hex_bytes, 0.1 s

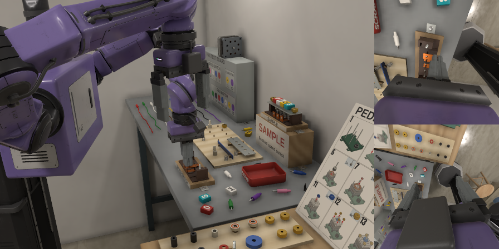R -21 232 722, 1 100 0, -77 0 -64, 94. L -27 478 984, 0 100 0, -96 0 -28, 1. Base. Camera 545, -2 35 94, 100 6 0

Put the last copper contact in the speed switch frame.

800800800800800800000800801851800800800FFF800800800
